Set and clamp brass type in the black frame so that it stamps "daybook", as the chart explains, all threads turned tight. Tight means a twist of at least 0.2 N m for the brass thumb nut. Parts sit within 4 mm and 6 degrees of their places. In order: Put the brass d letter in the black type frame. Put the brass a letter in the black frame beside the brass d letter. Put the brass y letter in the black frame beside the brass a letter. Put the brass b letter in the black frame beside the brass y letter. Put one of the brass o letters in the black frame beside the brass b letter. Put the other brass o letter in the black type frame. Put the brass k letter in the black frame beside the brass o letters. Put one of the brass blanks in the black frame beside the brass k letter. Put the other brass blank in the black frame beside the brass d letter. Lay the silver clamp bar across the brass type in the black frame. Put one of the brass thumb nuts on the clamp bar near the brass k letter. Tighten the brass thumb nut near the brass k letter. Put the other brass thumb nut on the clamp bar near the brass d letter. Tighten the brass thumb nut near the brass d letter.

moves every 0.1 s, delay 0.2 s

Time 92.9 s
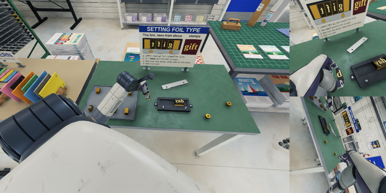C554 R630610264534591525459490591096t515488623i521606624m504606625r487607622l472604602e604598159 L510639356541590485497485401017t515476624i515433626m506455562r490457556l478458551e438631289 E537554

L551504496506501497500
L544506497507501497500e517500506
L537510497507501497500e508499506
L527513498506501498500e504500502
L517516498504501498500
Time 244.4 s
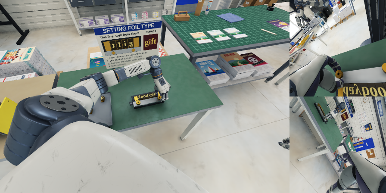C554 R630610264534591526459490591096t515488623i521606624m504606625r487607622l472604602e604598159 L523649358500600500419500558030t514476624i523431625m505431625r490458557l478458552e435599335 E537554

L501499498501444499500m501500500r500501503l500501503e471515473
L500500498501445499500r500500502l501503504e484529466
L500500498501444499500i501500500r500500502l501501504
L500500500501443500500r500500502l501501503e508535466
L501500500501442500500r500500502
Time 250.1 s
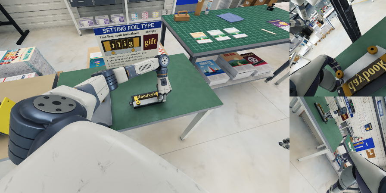C554 R630610264534591526459490591096t515488623i521606624m504606625r487607622l472604602e603598159 L523649358499600500455500589028t515475624i524432625m506432625r490458556l478458551e450596340 E537554

L499499500501442499500r500501506l500501504
L499500499501442499500m501499500l500501503
L500500499500442499500r500500502l500500502
L501500498500445499500r500500502e472517473
L500500499500445499500r500500502l500500502e485530466
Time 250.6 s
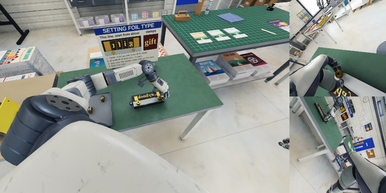C554 R630610264534591526459490591096t515488623i521606624m504606625r487607622l472604602e603598159 L522649358499600500403499523028t515475624i524432625m506431625r490460562l478460556e426598333 E537554

L500500499501445500500r500500502
L500499500501443500500r500500502l500500502e507535467
L501499500501442500500
L501500500501442500500
L501500500501441501500l501500501
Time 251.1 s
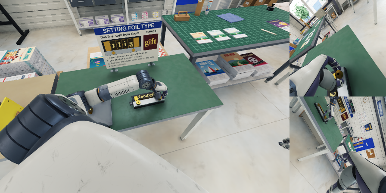C554 R630610264534591526459490591096t515488623i521606624m504606625r487607622l472604602e604598159 L523649357500600499423500436029t515475624i524432625m507431625r490460565l478460558e426613317 E537554

L501500500501441501500l501501501
L501500500500441501500
L501500500500452501500
L501500499500466502500
L500500500501481502500
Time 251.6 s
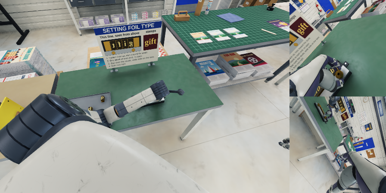C554 R630610264534591526459490591096t515488623i521606624m504606625r487607622l472604602e603598159 L523649358502600500511499401029t515475624i524432625m507431625r490460566l479461560e449627304 E537554

hold
L499500500500498501500
hold
hold
Lt500496500i500505500m500505500
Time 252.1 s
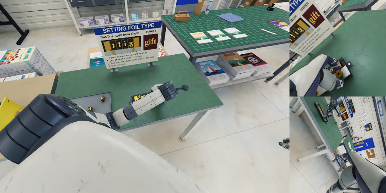C554 R630610264534591526459490591096t515488623i521606624m504606625r487607622l472604602e604598159 L523649357500600500522500403029t515475624i524432625m507431625r490460566l479461560e456628303 E537554

hold
Lt500496500i500505500m500505500
Lt500496500i499500500m500501500
Lt501498499i499503499m500502499
Lt501490497i499507498m499506498r500500498l500499498
Lt502483495i499511497m499510496r500500497l500500497
Lt502480494i498512497m499511496l501500497
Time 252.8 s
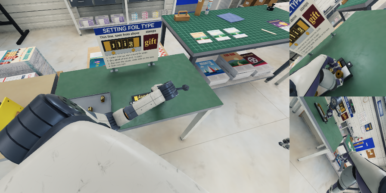C554 R630610264534591526459490591096t515488623i521606624m504606625r487607622l472604602e604598159 L523649358500600500522500402020t515470624i524436626m506435625r490460565l479461558e456628303 E537554

L500500499500503500500r500500497l501500497
L500500499500510500500t502480494m500510496r500500497e487496505
L500500500500523500500i498512496l500500498
L499500500500539500500r500500497l500500498
L499500500500551500500
L499500500500558500500r500499497l500499498
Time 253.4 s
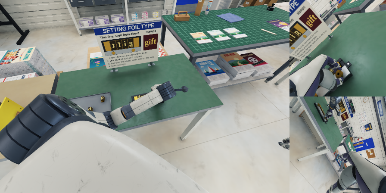C554 R630610264534591526459490591096t515488623i521606624m504606625r487607622l472604602e603598159 L523649358500600500495500400018t515470624i524436626m506436625r491460560l479461554e447626306 E537554

L499500500499559499500
L499500500499558499500
L500500500499558499500r499499499l500499499
L500500500499557499500
L500500500499556499500e493460537
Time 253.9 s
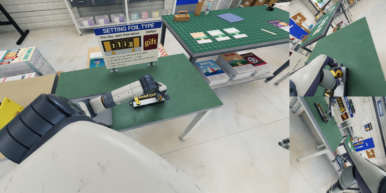C554 R630610264534591526459490591096t515488623i521606624m504606625r487607622l472604602e604598159 L523649357499600500420499440018t515470624i524436626m506436625r491459557l479460552e425611319 E537554

L500500500499556499500r500499499l500499499e505462537
L500500501499556499500
L500500501499557499500
L500500501500558499500
L501500501500559499500
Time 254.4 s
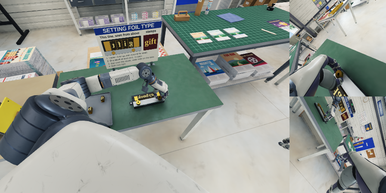C554 R630610264534591525459490591096t515488623i521606624m504606625r487607622l472604602e603598159 L522649358499600500407499538018t515470624i524437625m506436625r490458556l478458551e429597334 E537554

L501500501500558500500
L501500500500559500500
L501500500500556501500t500480493r500499499
L501500500500544501500
L501500500500529501500
